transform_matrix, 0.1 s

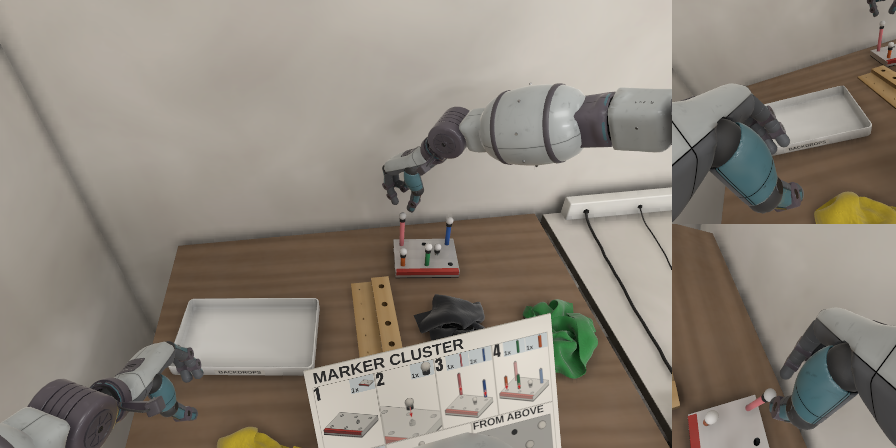R 897 -94 171, -4 -3 -100, 85 53 -4, 14, tips 21 34 153, 23 83 155, 8 55 92. L 525 436 162, 4 -31 -95, -99 11 -8, 52, tips 22 -21 153, 30 -93 155, 6 -93 155. Base. Camera 28 240 931, 73 -14 -66, -24 -97 -6
right matrix: -0.528 0.848 -0.036 0.897 0.849 0.528 -0.025 -0.094 -0.003 -0.044 -0.999 0.171; gripper: 0.014; thumb: 0.021 0.034 0.153; index: 0.023 0.083 0.155; middle: 0.008 0.055 0.092
left matrix: -0.129 -0.991 0.045 0.525 -0.944 0.109 -0.310 0.436 0.302 -0.082 -0.950 0.162; gripper: 0.052; thumb: 0.022 -0.021 0.153; index: 0.030 -0.093 0.155; middle: 0.006 -0.093 0.155
base: 0.000 0.000 0.000

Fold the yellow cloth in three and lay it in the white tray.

right matrix: -0.528 0.848 -0.036 0.897 0.849 0.528 -0.026 -0.094 -0.003 -0.044 -0.999 0.171; gripper: 0.015; index: 0.023 0.082 0.155
left matrix: -0.003 -1.000 0.025 0.494 -0.946 -0.005 -0.323 0.452 0.323 -0.025 -0.946 0.159; gripper: 0.045; thumb: 0.022 -0.026 0.153; index: 0.030 -0.090 0.155; middle: 0.006 -0.090 0.155
